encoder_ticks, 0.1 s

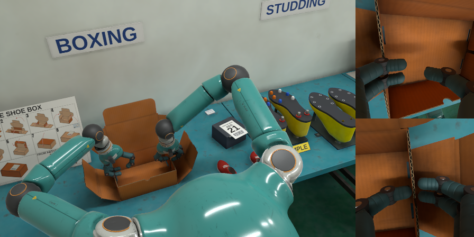R joints 134 43 -117 106 -94 60 9, 522 -84 53, 30 -14 -94, -16 -98 9, 7, tips 0 -13 129, 12 12 129, -12 12 133. L joints 93 61 -63 98 -84 74 -41, 530 108 78, 3 -34 -94, -14 -93 33, 24, tips 0 21 129, 12 -19 130, -12 -21 132. Torso joints 412. Base. Camera -354 250 949, 74 -32 -59, -44 -90 -6
3567,2537,719,3257,982,2727,2146,7,0,-13,129,12,12,129,-12,12,133,3103,2739,1328,3168,1091,2887,1580,24,0,21,129,12,-19,130,-12,-21,132,412,0,0,2048

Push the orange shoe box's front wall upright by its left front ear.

3602,2652,753,3312,1063,2712,2050,23,0,-21,129,12,20,130,-12,21,131,3094,2737,1326,3163,1092,2880,1573,25,0,21,129,12,-21,132,-12,-22,131,413,0,0,2048
